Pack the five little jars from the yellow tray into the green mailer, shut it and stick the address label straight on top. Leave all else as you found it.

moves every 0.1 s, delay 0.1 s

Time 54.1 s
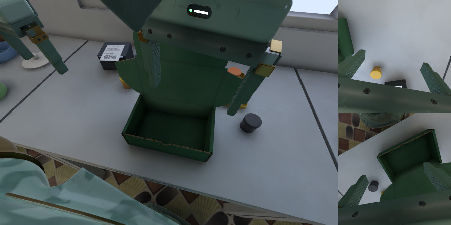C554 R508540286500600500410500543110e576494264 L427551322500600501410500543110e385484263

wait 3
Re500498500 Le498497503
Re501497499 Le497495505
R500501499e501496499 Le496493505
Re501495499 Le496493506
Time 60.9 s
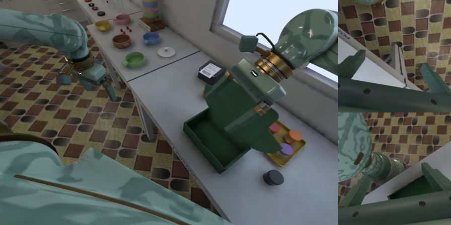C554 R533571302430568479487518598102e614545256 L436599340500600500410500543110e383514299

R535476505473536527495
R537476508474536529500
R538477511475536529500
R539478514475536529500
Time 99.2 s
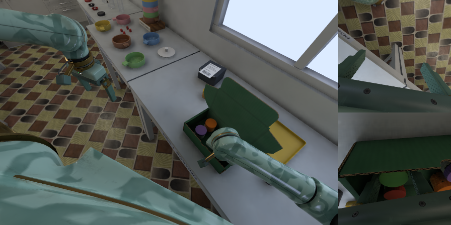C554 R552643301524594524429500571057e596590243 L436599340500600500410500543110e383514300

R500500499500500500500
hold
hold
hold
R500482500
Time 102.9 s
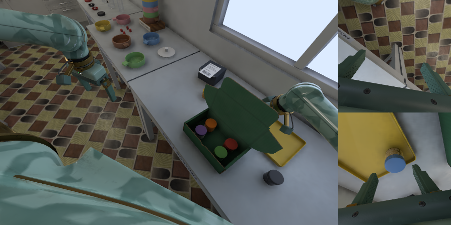C554 R592629337491594533403500474069e608574248 L436599340500600500410500543110e383514300

R497523508
R497523508
R497521507
R498518506
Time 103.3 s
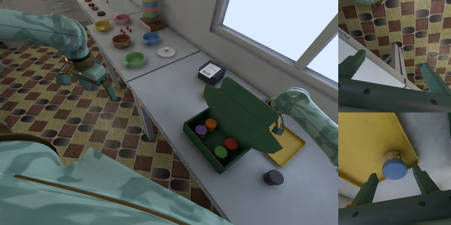C554 R591639340491594533403500474069e603577251 L436599340500600500410500543110e383514299

R499510504
hold
hold
R500499499500500500471
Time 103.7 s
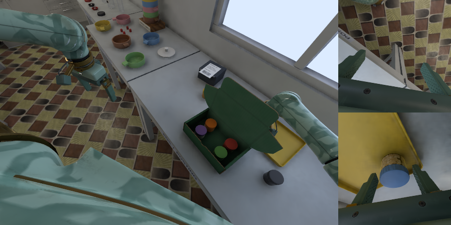C554 R590643342491594533403500474069e601578252 L436599340500600500410500543110e383514300

hold
R500500500
hold
hold
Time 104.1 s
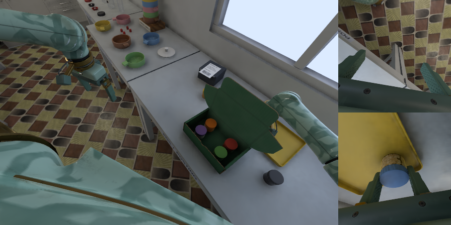C554 R590643342491594533403500474049e601578253 L436599340500600500410500543110e383514300

hold
R501484499
R502469497
R508462487500503500500
R514465475500506500500
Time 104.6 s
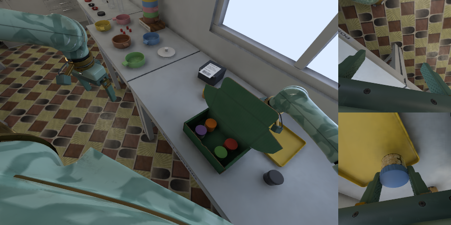C554 R592632339492594533403500476049e606574249 L436599340500600500410500543110e383514299

R521476465500509500500
R525488459499511501500
R527494456499512501500
R527495455500512500500
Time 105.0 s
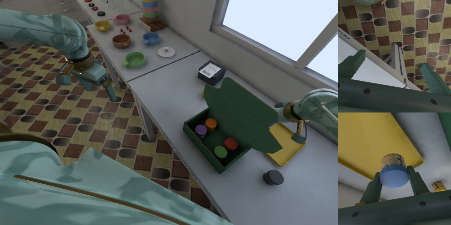C554 R602625323497594534400500491049e618572233 L436599340500600500410500543110e383514300

R524495454500511500500
R520494452499512500500
R512494451499514501500
R503493450500515501500
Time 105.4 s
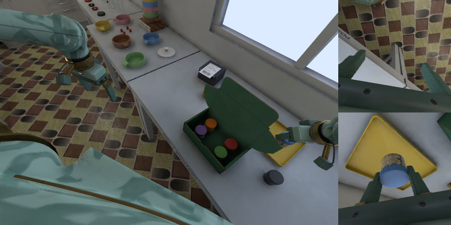C554 R610623303504594534401500510049e626567213 L436599340500600500410500543110e383514300

R490492453500515500500
R477492457499516500500
R466494465499516500500
R458495473499515500500
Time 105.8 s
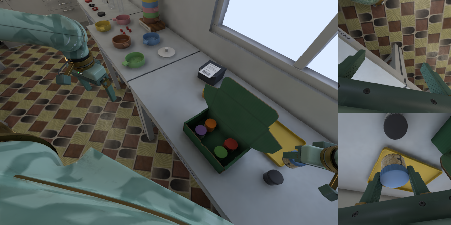C554 R602619284512594533406500533049e628563202 L436599340500600500410500543110e383514300

R454495486499516501500
R452496497499517501500
R453498510500516500500
R455500521500514500500
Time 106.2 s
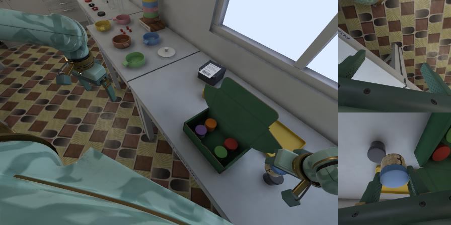C554 R582618282519594529416500555049e623572216 L436598340500600500410500543110e383514300

R459501528500513500500
R463502533500512500500
R467502537500511500500
R469502539500511500500
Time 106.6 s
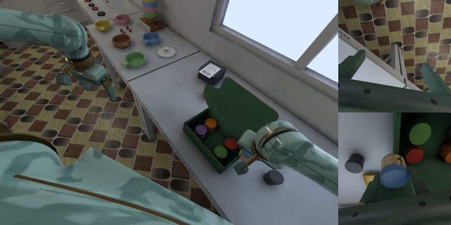C554 R566619297524594524428501569049e610577241 L436599340500600500410500543110e383514300

R470503540501511501500
R472503539501510501500
R476503534501509501500
R481502527501508500500
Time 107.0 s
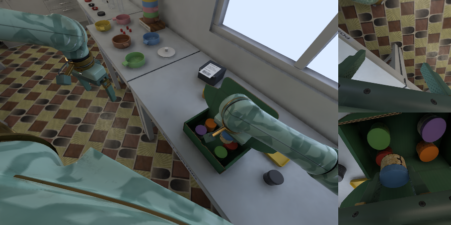C554 R553620313527594520439501580049e595577258 L436599340500600500410500543110e383514299

R490501515
R497500504
hold
hold
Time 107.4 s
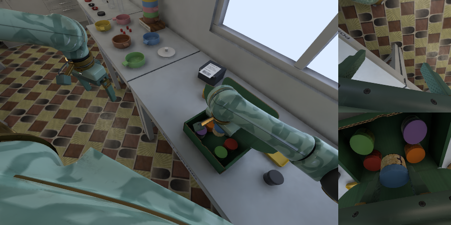C554 R550621317528594520442500582049e591576261 L436599340500600500410500543110e383514300

R501500500
hold
R500507499500501500500
R498521498
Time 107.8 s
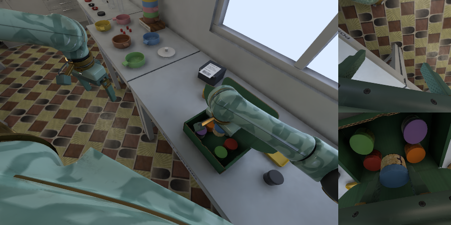C554 R551622317528594520443500582049e591577261 L436599340500600500410500543110e383514300

R497534497
R499540498
R500538499
R500530500
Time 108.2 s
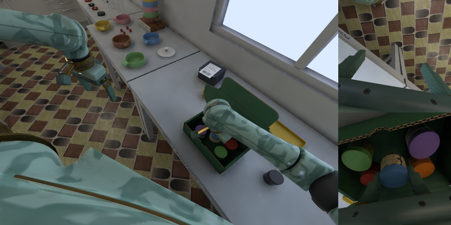C554 R550638316529594519443501582049e588584257 L436599340500600500410500543110e383514300

R500518500501500501510
R500507500500500501508
R500502499500500500500
hold
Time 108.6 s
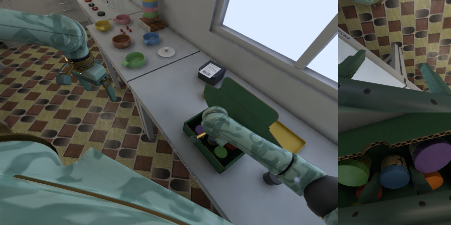C554 R550643317528594519443500582057e587586256 L436599340500600500410500543110e383514300

hold
hold
R500484500
R500467500
R501455499
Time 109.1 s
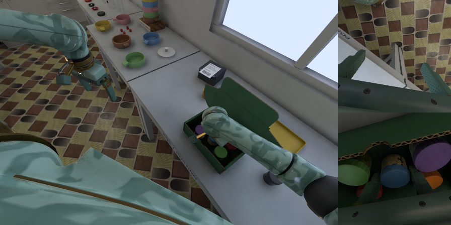C554 R550638317528594520443500582057e588584257 L436599340500600500410500543110e383514300

R501451499
R503448499
R505448498e517459518
R506448498e522443520
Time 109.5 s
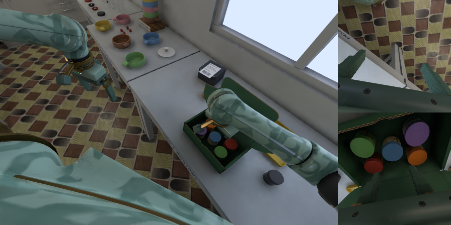C554 R551617316528594520443499582057e594572262 L436599340500600500410500543110e383514300

R507448497e521432518
R507448497e519428512
R508447497e514432506
R512448497e511439499
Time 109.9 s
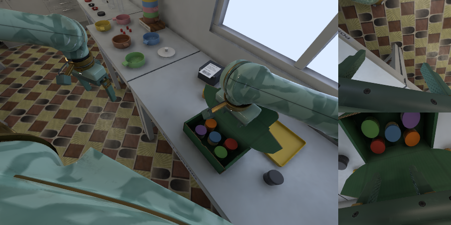C554 R554595315528594520443499582057e602543268 L436599340500600500410500543110e383514300

R516451498e512450492
R525456501e514466487
R533465504
R542482506
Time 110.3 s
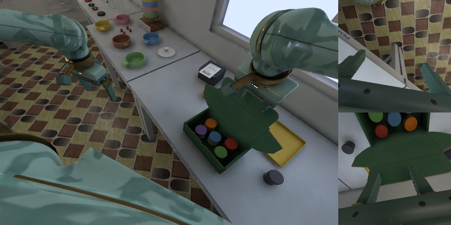C554 R563575315528594520443500582057e608528263 L436599340500600500410500543110e383514300

R548496508
R550506510
R549509511e515524483
R548510512
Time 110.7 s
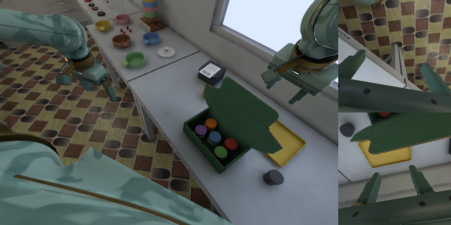C554 R583574320528594519443500582057e616535254 L436598340500600500410500543110e383514300

R548511512
R549512513501500500500
R547512513
R540510511
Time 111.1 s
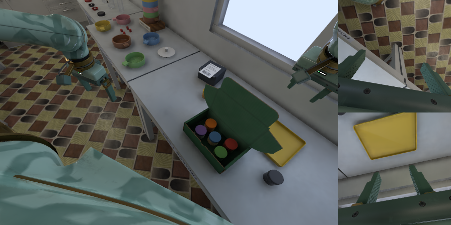C554 R605579325527594519443500582057e619543250 L436599340500600500410500543110e383514300

R530507508
R516504505
hold
hold
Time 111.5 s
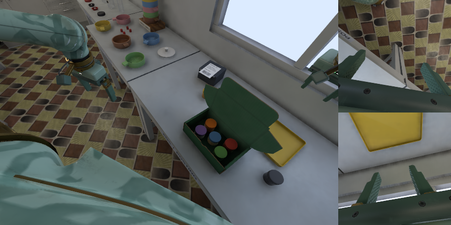C554 R615582328528594519443500582057e619545249 L436599340500600500410500543110e383514300

hold
hold
hold
B499501498
B498506493
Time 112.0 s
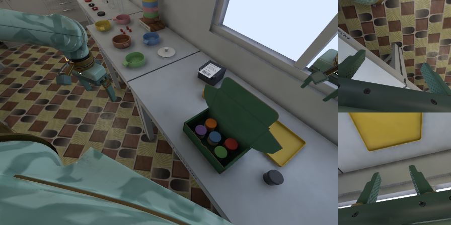C554 R615582328528594520443500582057e619545249 L436599340500600500410500543110e383514300

B495512486
B492518479
B489523473
B488529467
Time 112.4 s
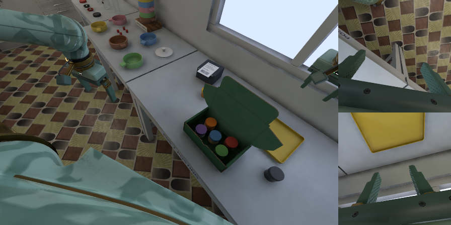C554 R615582328528594520443500582057e619545249 L436599340500600500410500543110e382514300

B486533461
B485537456
B484540453
B483542451
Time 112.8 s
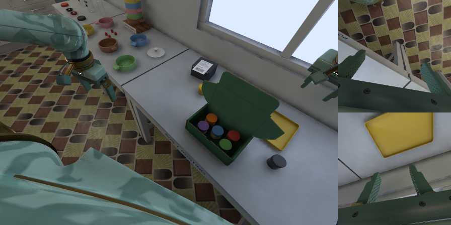C554 R615582328528594520443500582057e617545247 L436599340500600500410500543110e382514302

B482543450
B483542450
B483542451
B484540453
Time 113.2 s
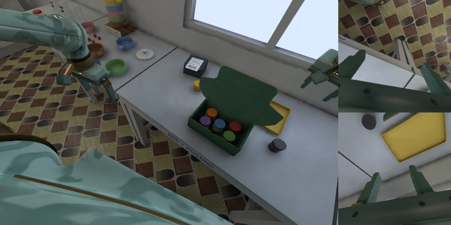C554 R615582328528594520443500582057e617545247 L436599340500600500410500543110e382514302

B485537456
B486533461
B487529466
B490524472
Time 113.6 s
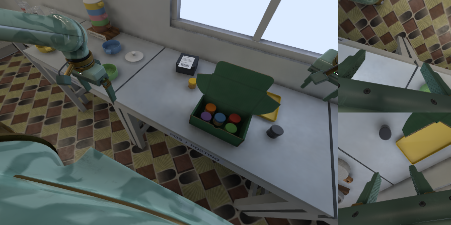C554 R615582328528594520443500582057e618545248 L436599340500600500410500543110e382514301

B492519478
B494513485
B497506492
hold
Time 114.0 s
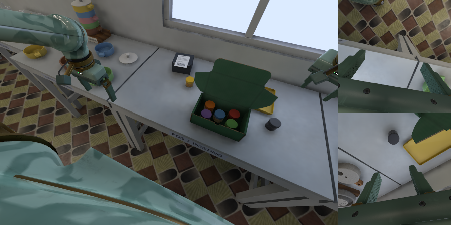C554 R615582328528594520443500582057e619545249 L436599340500600500410500543110e383514300

hold
hold
hold
hold
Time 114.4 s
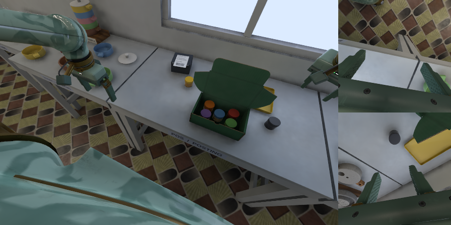C554 R615582328528594520443500582057e619545249 L436599340500600500410500543110e383514300

hold
hold
R500501500
R500503500e501501500 L500499499e501499499
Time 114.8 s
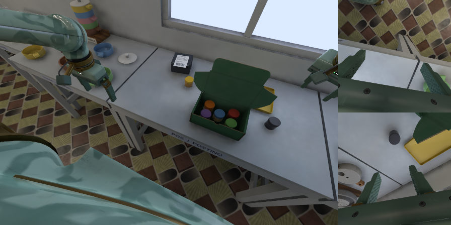C554 R615582328528594520443500582057e619545249 L436599340500600500410500543110e383514300

R500507499e503503500 Le501499498
R500511499e504506500 L500499500e502500497
R500513500e504509501 L500498500e502501496
R500516500e504512501 Le502501495
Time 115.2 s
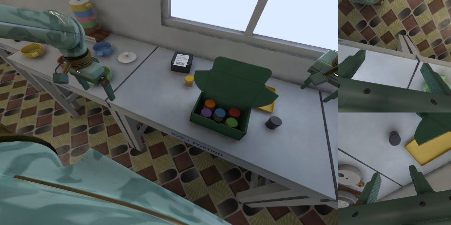C554 R615582327528594520443500582057e620544248 L435595339500600500410500543110e383511297

R500517500e504514501 Le503502494
R500519500e505515502 Le504502493
R500520500e506516502 L500500499e504503492
R500519499e506516502 Le504505492
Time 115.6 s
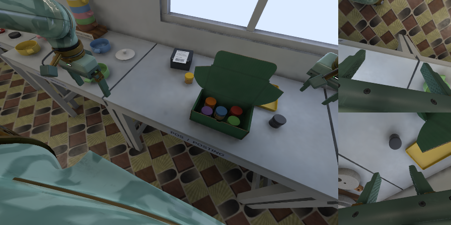C554 R613583325528594520443500582057e621542246 L434586336500600501410500543110e383504292

R500518499e505516502 Le504505492
R500517499e505515502 Le504505493
R500516499e504513502 L499500500e504506494
R500513500e504510501 Le503506494
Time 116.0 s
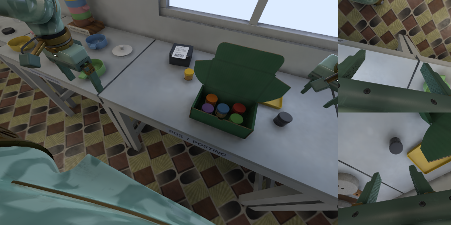C554 R612582321528594520443500582057e622540243 L432578333500600501410500543110e383497285

R500510500e503508501 L500500499e503505496
R499507499e503505501 L500501499e502503497
R499504499e502501500 Le501502499
R500501499e501498500
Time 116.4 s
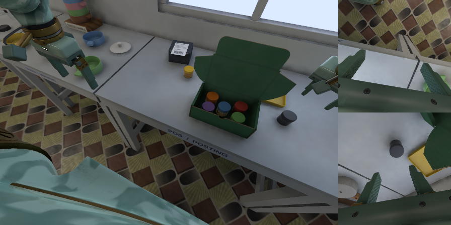C554 R611582320528594520443500582057e622538242 L432573331500600501410500543110e383494282

hold
hold
hold
R500499500502491500500 L506500503500502493496
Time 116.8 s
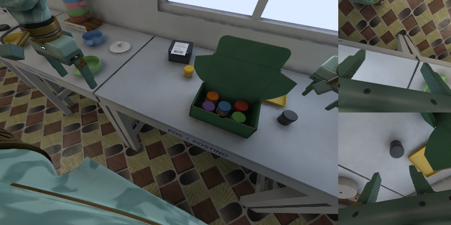C554 R611581319528594520443500582057e622537241 L431573331500600501410500543110e383494282

R500498501504481500500 L513500508500505484486
R500498502505475500500 L523500513501509475500
R499498504506472500500 L534500518503514469490
R498498506506472501500 L545499521506519467500
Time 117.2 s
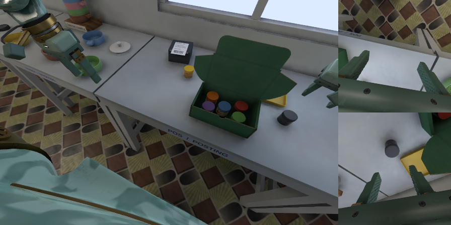C554 R611581321518592534418495557057e625542235 L441573337534594500422528555086e376509283

R498499507506472501500 L553498522509522468491
R497499508506472500500 L557498520513523471500
R497499509506471500500 L558499519516524474491
R496499508506471500500 L556501521518523477500
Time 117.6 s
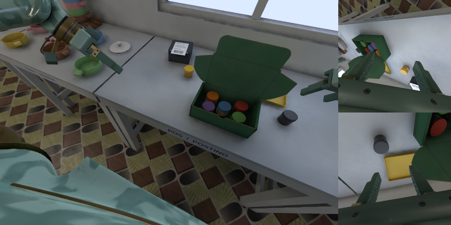C554 R609580324500589546402491518057e627546230 L465573346570571495463542583068e377533296

R496500507506472500500 L554503524518520480491
R496500507507472501500 L551506528517517483500
R496499507507471501494 L548510531516516487492
R495499506506471500500 L546514531515515493500
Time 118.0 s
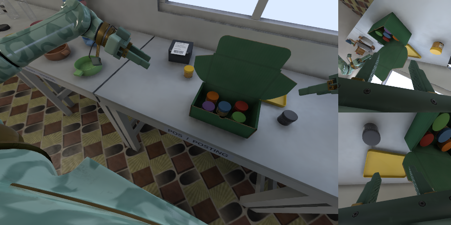C554 R608580327478584549404490474050e626550230 L488576358584554488498524597051e393557311

R495500506506471500495 L546515530513515498493
R496499506506472500500 L547514527512516503500
R497499505506472500494 L547511523512517508494
R497500505507472500500 L544505518512518512500
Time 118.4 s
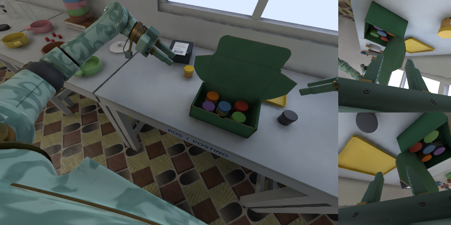C554 R606580330457580542424493436039e622553236 L509582369577559477524507597038e422563326

R497499505507472500497 L537500513512517515500
R497499504506475500500 L526496509510513514500
R497499503505479500500 L515495506507509510500
R497499501503487499500 L506497503504504506500
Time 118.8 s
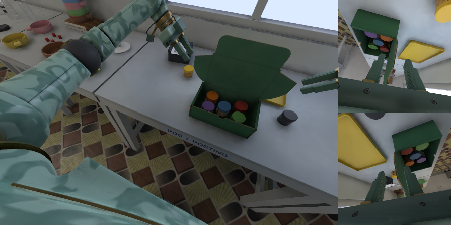C554 R604580332442576529455500410036e617551247 L522580373558576470545501590038e445552333

L501499501502501502497
L499500500501500500497
R500500500 L499500499500499500500
hold
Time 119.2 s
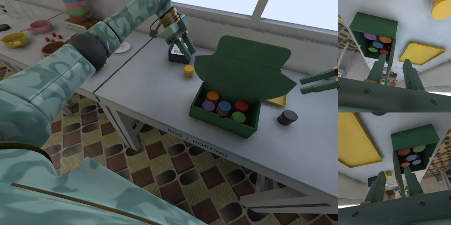C554 R605580332442576528457500410036e616551248 L522581373558577471544500590035e446552333

hold
L499499500
hold
hold
hold
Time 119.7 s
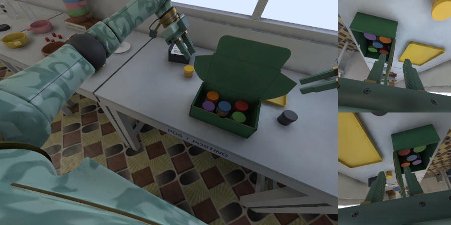C554 R605580332442577528456500410036e616551248 L522580373558577471544500590035e446552333

hold
L500499499
hold
L499499499
L499499499
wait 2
R496505501500500500494 L504506497500500500496
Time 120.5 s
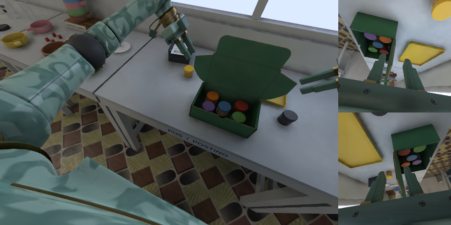C554 R605580332442577528456500410036e616551248 L522580373558577471544500590035e446552333

R491511503 L508512494
R488515505 L510515493500499500495
R488515505500501500495 L510515493
R489514504 L509514493500499500494
